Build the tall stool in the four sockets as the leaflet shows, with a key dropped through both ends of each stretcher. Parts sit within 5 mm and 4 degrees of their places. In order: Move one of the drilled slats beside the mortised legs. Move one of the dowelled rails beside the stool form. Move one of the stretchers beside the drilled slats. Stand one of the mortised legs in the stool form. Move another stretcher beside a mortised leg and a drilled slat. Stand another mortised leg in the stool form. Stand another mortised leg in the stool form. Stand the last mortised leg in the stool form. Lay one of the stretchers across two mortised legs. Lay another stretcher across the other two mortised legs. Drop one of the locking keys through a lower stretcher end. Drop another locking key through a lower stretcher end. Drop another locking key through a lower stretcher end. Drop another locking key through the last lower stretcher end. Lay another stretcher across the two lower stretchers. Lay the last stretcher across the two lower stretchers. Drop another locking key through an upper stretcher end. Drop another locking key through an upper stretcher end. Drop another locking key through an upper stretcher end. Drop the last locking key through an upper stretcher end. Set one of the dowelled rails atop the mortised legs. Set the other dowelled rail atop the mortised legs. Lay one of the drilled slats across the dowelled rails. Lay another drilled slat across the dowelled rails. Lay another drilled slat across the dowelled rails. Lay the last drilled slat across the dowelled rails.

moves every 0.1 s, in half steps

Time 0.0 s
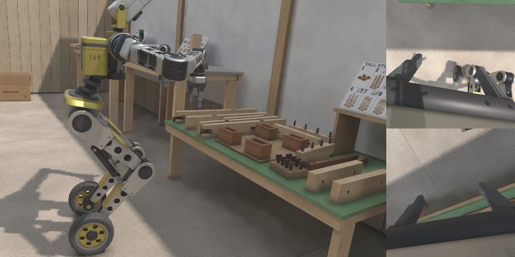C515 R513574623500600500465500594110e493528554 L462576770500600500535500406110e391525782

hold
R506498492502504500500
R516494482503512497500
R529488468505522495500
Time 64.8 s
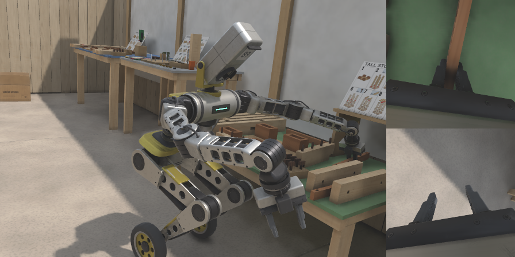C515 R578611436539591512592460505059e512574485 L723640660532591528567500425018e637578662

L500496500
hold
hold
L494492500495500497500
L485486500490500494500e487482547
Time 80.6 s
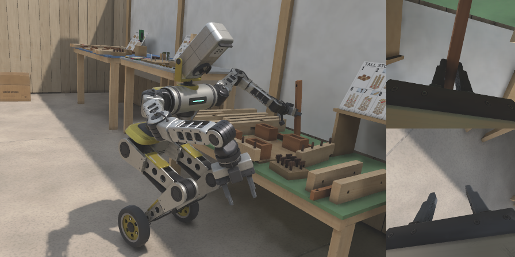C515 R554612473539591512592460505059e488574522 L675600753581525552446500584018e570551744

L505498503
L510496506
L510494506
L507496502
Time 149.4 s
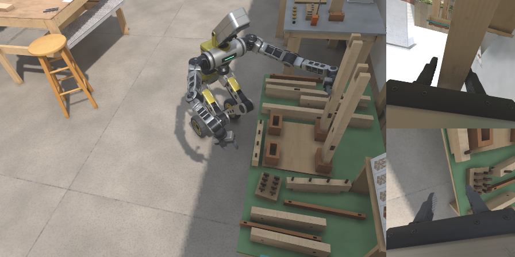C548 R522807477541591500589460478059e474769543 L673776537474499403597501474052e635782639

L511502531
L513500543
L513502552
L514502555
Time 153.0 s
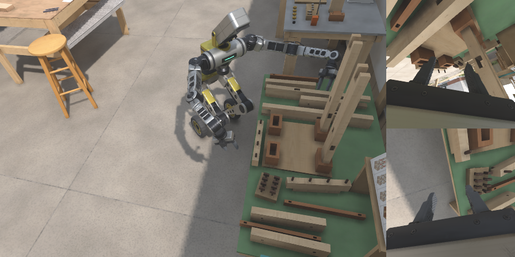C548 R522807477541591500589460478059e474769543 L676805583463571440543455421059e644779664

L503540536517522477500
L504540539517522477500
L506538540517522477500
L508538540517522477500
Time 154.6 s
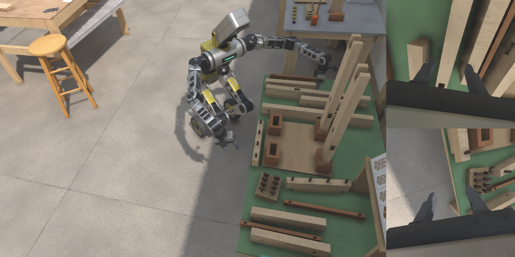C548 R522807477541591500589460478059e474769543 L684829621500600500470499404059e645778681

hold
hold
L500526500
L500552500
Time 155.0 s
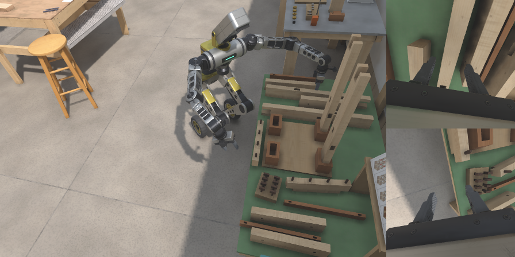C548 R522807477541591500589460478059e474769543 L684833621500600500470500405059e644778682

L500564500e496514498
L500562500e496512498
L499560502
L499556502
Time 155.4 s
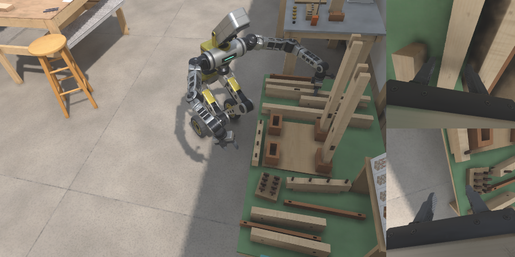C548 R522807477541591500589460478059e474769543 L684846622500600500470500405059e644782681

L500544500
L498534499
L500524500
L500514500
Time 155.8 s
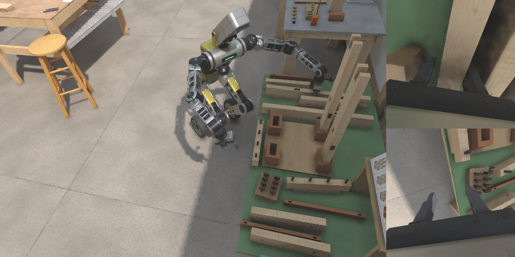C548 R522807477541591500589460478059e474769543 L684852621500600500470500405059e643785680

L500506500
hold
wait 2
L500500500500500500460
L500500500500500500460
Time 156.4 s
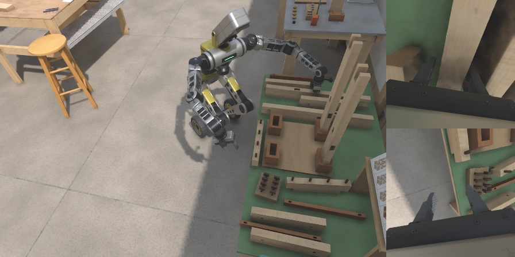C548 R522807477541591500589460478059e474769543 L684853621500600500470500405059e643785679

L500500500500500500460
L500500500500500500463
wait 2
L500494500
L500484500
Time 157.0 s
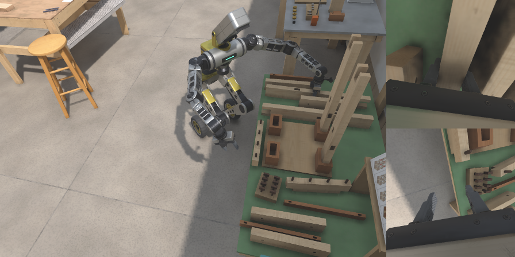C548 R522807477541591500589460478059e474769543 L684853621500600500470500405038e643785679

L500460500
L503430499
L503426499
L501456498
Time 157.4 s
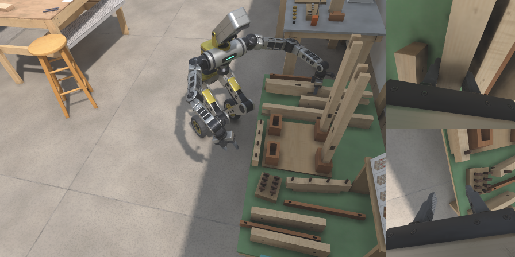C548 R522807477541591500589460478059e474769543 L684842622500600500470500405038e644782681

hold
hold
hold
L492470498498500495500
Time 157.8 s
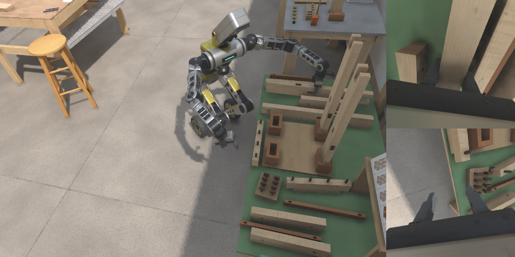C548 R522807477540591500589461478059e474769543 L684842621500600500470500405038e644781681

L485446494496500491500
L476418489491500486500
L470404488491500484500
L468394487489502483500
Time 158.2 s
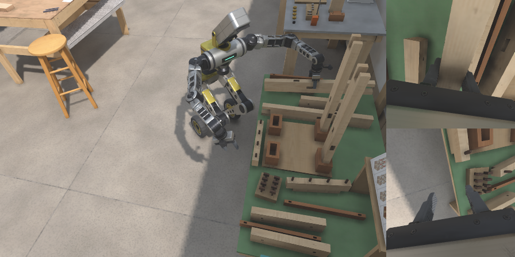C548 R522807477540591500589461478059e474769543 L679828620510599495470498404038e644776688

L467394485489502483500
L467398485487502482500
L468400483484502483500
L471404482484502483500e500476513
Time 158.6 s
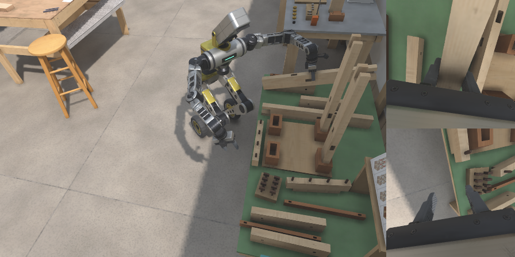C548 R522807477540591500589461478059e474769543 L672805616525595484469492405038e644771693

L471406478484502483500
L469406474483504482500
L467406473482506483500
L468410471480506482500
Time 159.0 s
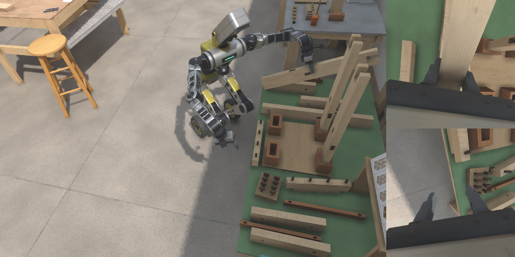C548 R522807477540591500589461478059e474769543 L665786611537588471465485408038e644768692

L469416470478504481500
L469418465476506481500
L464420461478508481500
L465424456477510479500
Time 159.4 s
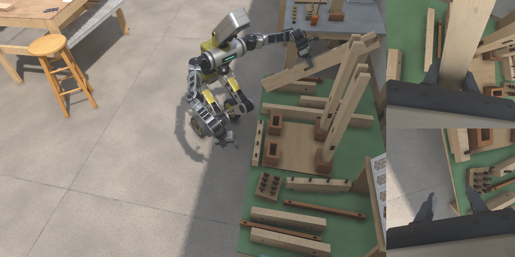C548 R522807477540591500589461478059e474769543 L658770602548576456458476413038e645766687

L464430453476512478500
L464436449476514478500
L461442445476514481500e504490468
L456448442477516479500
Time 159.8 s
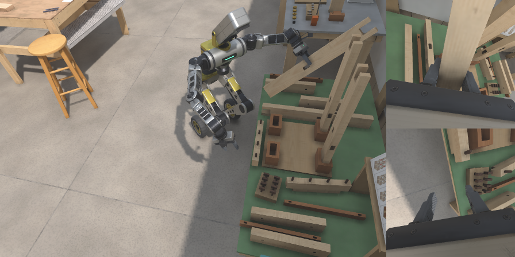C548 R522807477540591500589461478059e474769543 L651757591554558439445469422038e646765680

L454452441477518479500
L451460440479522480500
L450462441482524479500
L443466445484524480500
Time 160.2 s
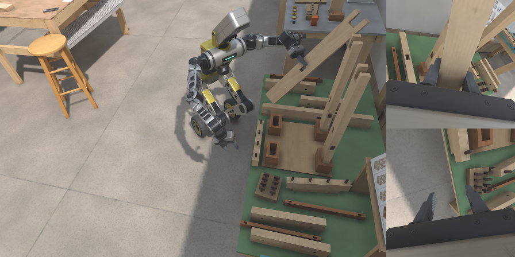C548 R522807477540591500589461478059e474769543 L640750578551539423429469437038e646766672

L441466446485524481500
L435468447487526482500
L432468450489526483500e495496459
L425468453491526484500e495492459
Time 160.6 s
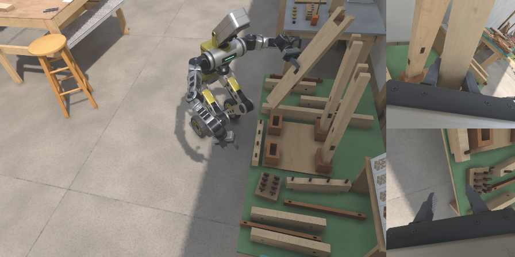C548 R522807477540591500589460478059e474769543 L626744566539526412415475454038e645767663

L422466456491528484500
L417462456491530486500
L415462455492530489500
L414464449492530489500
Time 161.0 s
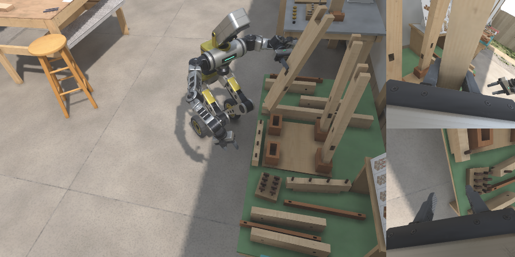C548 R522807477540591500589461478059e474769543 L611738557523520405405482473038e642765652

L415468443490530488500e477490442
L421474435490528490500e478496447
L432482427490528493500e473500449
L448498420491526495500e475510450
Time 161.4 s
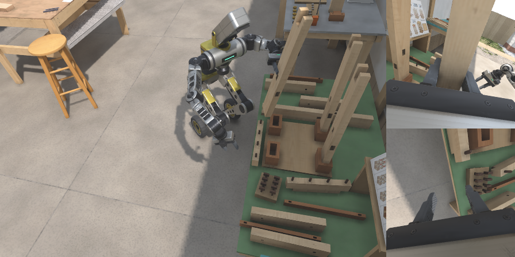C548 R522807477540591500589461478059e474769543 L594733543503514401401489495038e637763640

L461506416490522497500e475514457
L474516413490520497500
L482520411489520494500
L487530409489518494500
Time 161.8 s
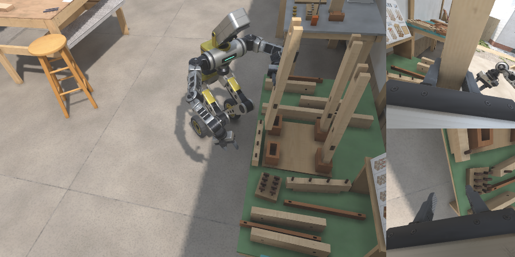C548 R522807477541591500589460478059e474769543 L587738521485506401401495514038e631767630

L495534409490516497500
L497534412492514498500
L501530419493512496500
L501524435493508496500e470474471
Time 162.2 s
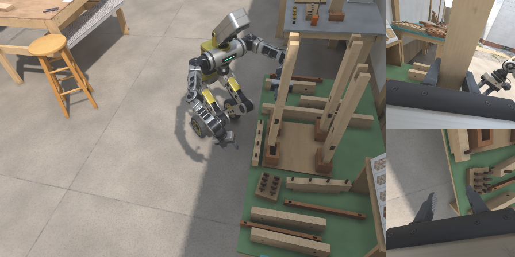C548 R522807477540591500589461478059e474769543 L586746502475501403403499525038e623767621

L503516452495504497500
L503518477
L503524495
L504522502499500502500
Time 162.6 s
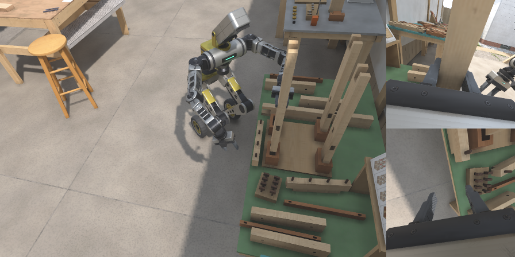C548 R522807477541591500589460478059e474769543 L586752497474501403403500526038e620765618

L502514501
hold
hold
L501494503497500501500
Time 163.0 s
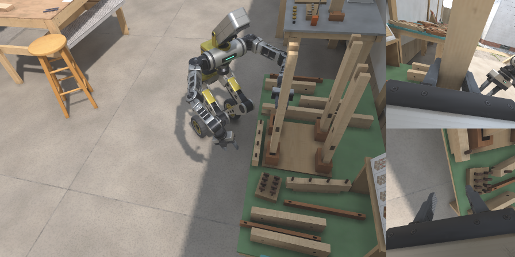C548 R522807477541591500589460478059e474769543 L586753497474501403403500526038e620767618

hold
hold
L500494500497500501500
hold
L500496500496500500500
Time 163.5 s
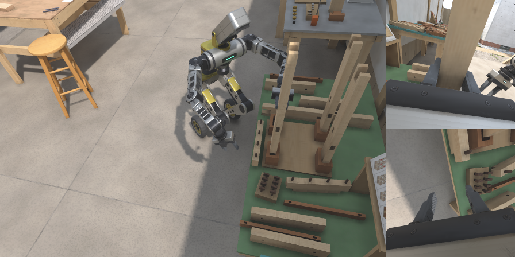C548 R522807477541591500589460478059e474769543 L587754497474500403403500526038e620768619

L500500500493500501500
L500500500492500502500
hold
hold
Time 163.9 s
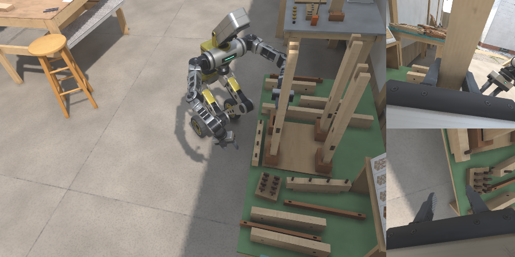C548 R522807477541591500589460478059e474769543 L587755497474497403403500526038e620771618

hold
hold
hold
L499492502
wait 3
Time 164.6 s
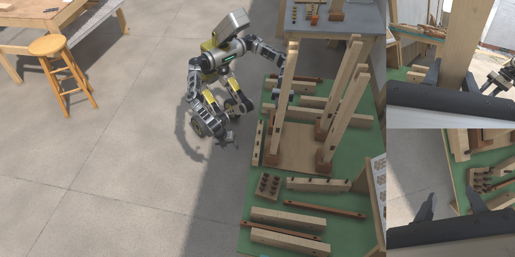C548 R522807477541591500589460478059e474769543 L587754497474497403403500526038e620771618

L499496502
L501500503
L501504503
L502506501
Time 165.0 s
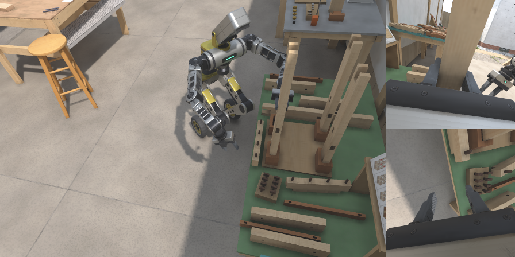C548 R522807477541591500589460478059e474769543 L587755497474497403403500526038e620772619

L500506500
L500504500
L500502500
L499496502
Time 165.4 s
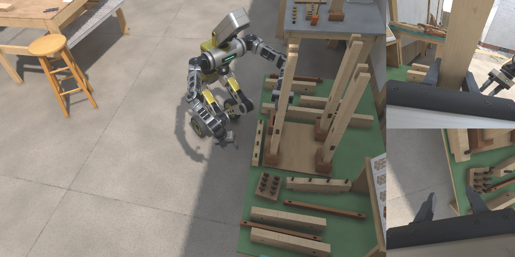C548 R522807477541591500589460478059e474769543 L587757497474497403403500526038e620773619

hold
hold
L500514500
L500534500
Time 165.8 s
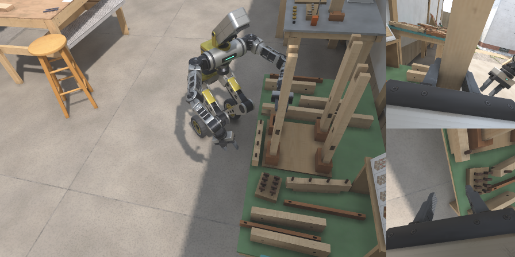C548 R522807477541591500589460478059e474769543 L587760497474497403403500526038e620774619

L500546500
L498540499
L498538499
L500538500
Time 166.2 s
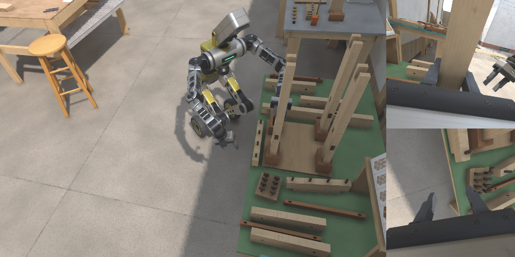C548 R522807477541591500589460478059e474769543 L587770497474496403403500526038e618781620

L499528502
L500520500
L498510499
L499506502
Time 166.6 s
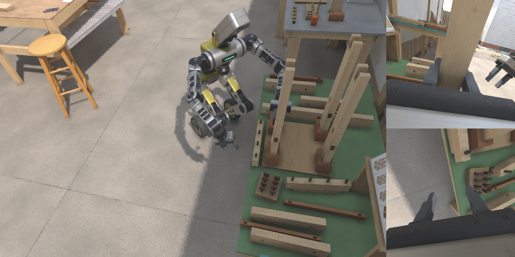C548 R522807477541591500589460478059e474769543 L587775497474497403403500526038e618784620

hold
hold
hold
L500500500501500498514
hold
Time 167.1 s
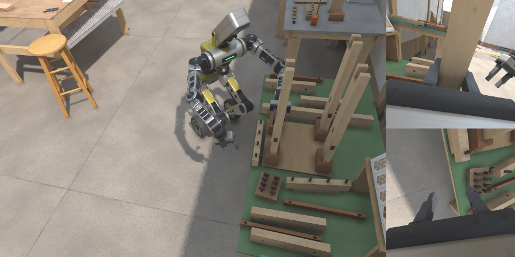C548 R522807477541591500589460478059e474769543 L587775497474496403403500526049e618785620

hold
hold
L502506501
L503504511
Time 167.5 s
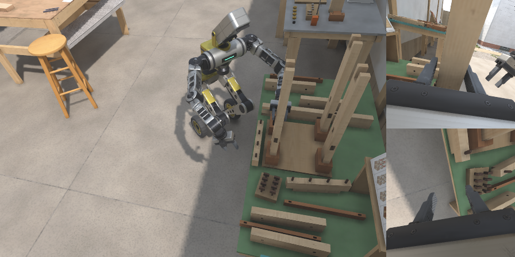C548 R522807477541591500589460478059e474769543 L587775497474497403403501526052e618785620

L506502523
L510502537
L513502548
L515502553
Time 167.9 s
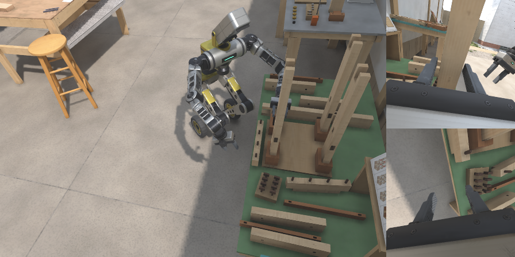C548 R522807477541591500589460478059e474769543 L588775503474497403403501526052e622790626

L514500551
L509500530
hold
L497500501
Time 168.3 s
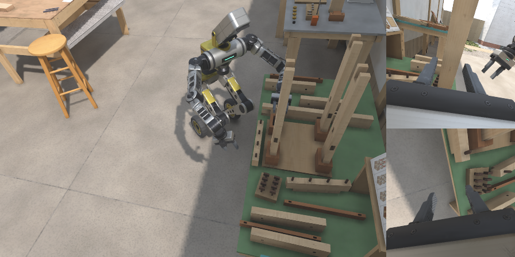C548 R522807477541591500589460478059e474769543 L591776512474497403403501526052e625794632

hold
L500500500
hold
L504502505502500496500
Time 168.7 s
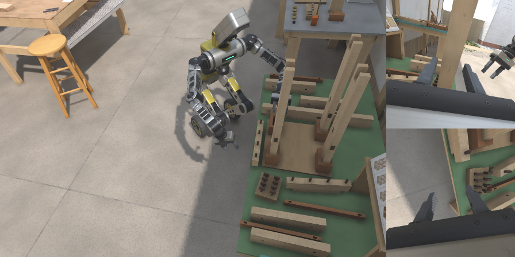C548 R522807477541591500589460478059e474769543 L591776512474497403403501526052e625794632

L511506513504498488500
L523508526506496480500
L531512535510494473500
L534514539513494468500
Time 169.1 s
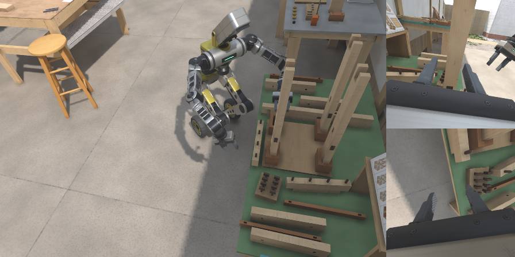C548 R522807477541591500589460478059e474769543 L594777516476503403403510524052e630791637

L534518539513494466500
L534520539513496466507
L534522539515498467500
L535522537515498467500
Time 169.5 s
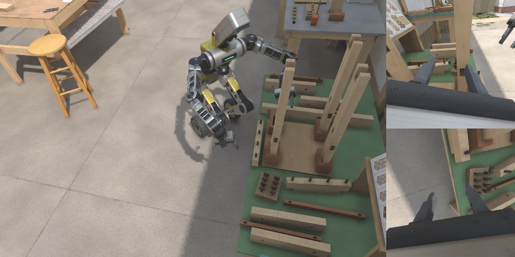C548 R522807477541591500589460478059e474769543 L602782525483520403409534523059e637784645

L533524536518500467500
L532528533518500467500
L533528531517502468500
L533532531517502468500
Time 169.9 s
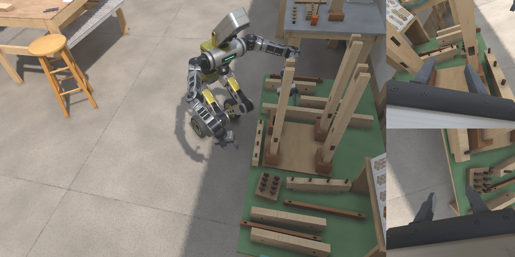C548 R522807477541591500589460478059e474769543 L609788533490535407419552528059e641776651

L535532532519504469500
L534534530519504469500
L535534528519504469500
L536538526521506470500
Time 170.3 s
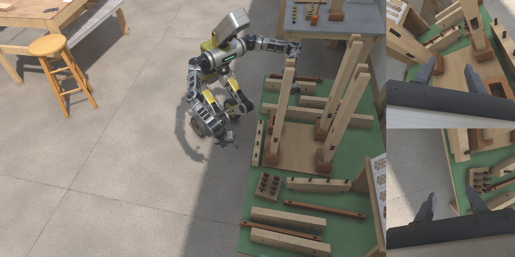C548 R522807477541591500589460478059e474769543 L617795539497549413434565538059e643772655

L538538527521508470500
L539536525520508472500
L539536525521508473500
L540534526521508473500e503478506
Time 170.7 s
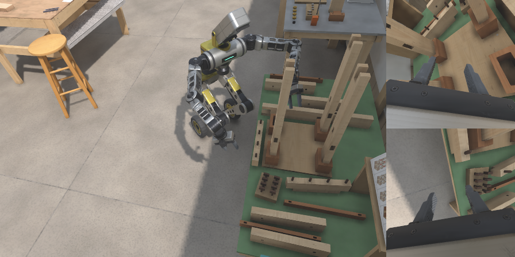C548 R522807477541591500589460478059e474769543 L625803545504562421451570552059e644768657

L540534526522510471500
L542532527522510471500
L542532527521510473500
L542532527521510473500
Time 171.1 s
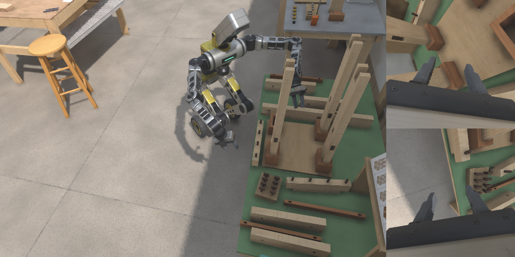C548 R522807477541591500589460478059e474769543 L634810551513572432471569567059e644765658

L542530527523510474500
L542526527523510474500
L539524528522512476500
L539524528522512476500
